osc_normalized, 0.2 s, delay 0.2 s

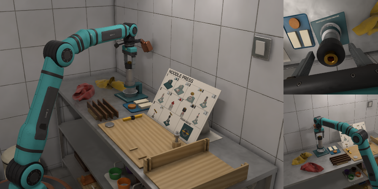R 744 457 224, 0 0 -100, -21 98 0, 84. Camera 170 -1348 767, 32 87 -37, 94 -34 0

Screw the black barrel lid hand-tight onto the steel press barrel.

[-0.002, 0.002, -0.003, 0.000, 0.001, 0.632, -0.52]
